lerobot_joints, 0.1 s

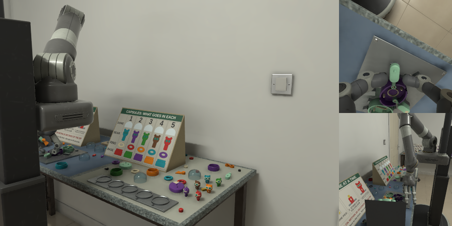R joints -47 49 29 127 -99 29 29, 193 412 35, 10 10 -99, -50 87 4, 26, tips 0 -26 158, 30 124 157, 0 23 160, -30 125 157. Torso joints 854. Base. Camera -376 -929 441, 73 67 -15, 67 -74 1
{"j1.pos": -46.9, "j2.pos": 49.4, "j3.pos": 29.5, "j4.pos": 127.1, "j5.pos": -99.3, "j6.pos": 28.7, "j7.pos": 28.8, "grip.pos": 17, "thumb_x.pos": 0.0, "thumb_y.pos": -26.1, "thumb_z.pos": 158.2, "index_x.pos": 30.3, "index_y.pos": 124.3, "index_z.pos": 157.1, "middle_x.pos": 0.0, "middle_y.pos": 23.0, "middle_z.pos": 160.4, "ring_x.pos": -30.3, "ring_y.pos": 124.8, "ring_z.pos": 156.7, "t1.pos": 854.4, "forward.pos": 0.0, "left.pos": 0.0, "turn_left.pos": 0.0}

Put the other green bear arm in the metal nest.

{"j1.pos": -45.2, "j2.pos": 45.8, "j3.pos": 31.5, "j4.pos": 128.4, "j5.pos": -93.2, "j6.pos": 29.1, "j7.pos": 23.1, "grip.pos": 17, "thumb_x.pos": 0.0, "thumb_y.pos": -26.1, "thumb_z.pos": 158.3, "index_x.pos": 30.3, "index_y.pos": 124.1, "index_z.pos": 157.5, "middle_x.pos": 0.0, "middle_y.pos": 23.1, "middle_z.pos": 160.3, "ring_x.pos": -30.3, "ring_y.pos": 125.0, "ring_z.pos": 156.5, "t1.pos": 854.5, "forward.pos": 0.0, "left.pos": 0.0, "turn_left.pos": 0.0}
